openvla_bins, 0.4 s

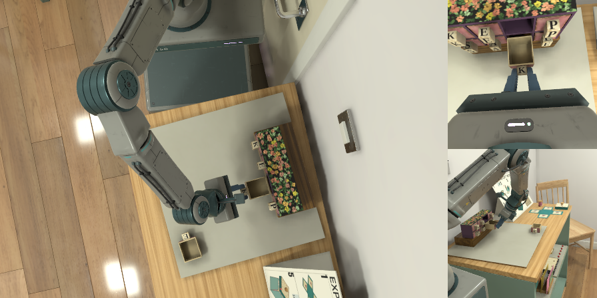R 47 118 1335, 55 -10 83, 27 96 -6, 20. Camera 2214, -1 -7 -100

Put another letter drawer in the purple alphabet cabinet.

136 126 128 128 128 128 43
